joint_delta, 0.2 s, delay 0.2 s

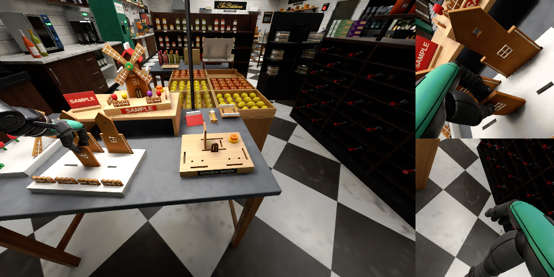R joints 85 135 -44 132 97 -81 43, 278 -487 293, 1 0 -100, 78 -62 1, 96, tips 15 -12 123, 21 106 124, 4 106 125, -13 107 122, -28 104 102. L joints 94 82 -83 108 66 -61 22, 542 398 117, 2 19 -98, -99 12 0, 2, tips 15 -38 125, 24 -55 126, 6 -55 125, -10 -40 60, -21 -40 54. Torso joints 209. Base. Head -4 30. Camera 164 -7 448, 77 -7 -63, -8 -100 1

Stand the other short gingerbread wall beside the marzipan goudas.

R500500500500500500500500 L511498512499512480492498t502485494i499508497m500506497r500499498l500499498
